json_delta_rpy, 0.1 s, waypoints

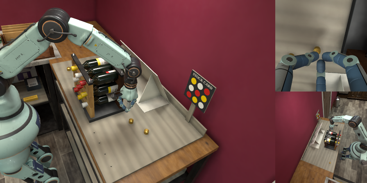R 507 -239 127, -5 0 -100, 41 91 -2, 7, tips 0 -14 145, 10 5 144, -9 5 144. Base. Camera 121 -854 868, 44 62 -65, 86 -50 11

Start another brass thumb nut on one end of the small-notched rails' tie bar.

{"arm": {"position": {"x": 0.8, "y": -1.0, "z": -0.7}, "rotation": {"roll": -0.2, "pitch": 0.1, "yaw": -0.3}, "grip": 0.11, "thumb": {"thumb_x": 0.0, "thumb_y": -2.8, "thumb_z": 2.1}, "index": {"index_x": 3.5, "index_y": 3.1, "index_z": 2.9}, "middle": {"middle_x": -5.4, "middle_y": 3.1, "middle_z": 2.9}}, "base": {"forward": 0.0, "left": -0.1, "turn_left": 0.0}}
